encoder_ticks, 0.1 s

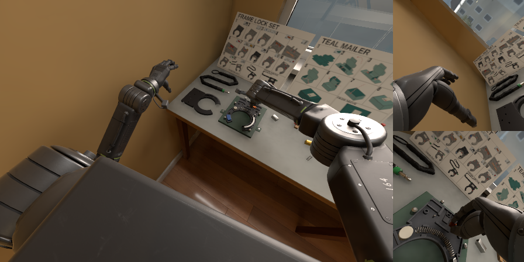R joints 79 2 -108 48 50 -55 81, 690 -29 827, 6 -2 -100, 97 -23 6, 5, tips 12 29 105, 20 46 106, 5 46 106, -9 36 47, -18 35 42. L joints -4 28 11 131 18 -46 15, 521 312 997, 70 0 -71, -71 -1 -70, 81, tips 13 10 103, 18 -89 104, 3 -90 105, -11 -90 102, -24 -88 86. Torso joints 710. Base. Camera 118 30 1366, 49 22 -84, 40 -91 0
2944,2074,823,2590,2618,1427,2972,5,12,29,105,20,46,106,5,46,106,-9,36,47,-18,35,42,2002,2372,2179,3539,2257,1521,2219,81,13,10,103,18,-89,104,3,-90,105,-11,-90,102,-24,-88,86,710,0,0,2048

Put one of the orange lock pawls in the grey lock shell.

2936,2060,822,2564,2615,1438,2963,0,12,39,102,19,40,104,5,41,103,-9,36,47,-18,35,42,2001,2372,2179,3539,2257,1521,2219,81,13,10,103,18,-89,104,3,-90,105,-11,-90,102,-24,-88,86,710,0,0,2048
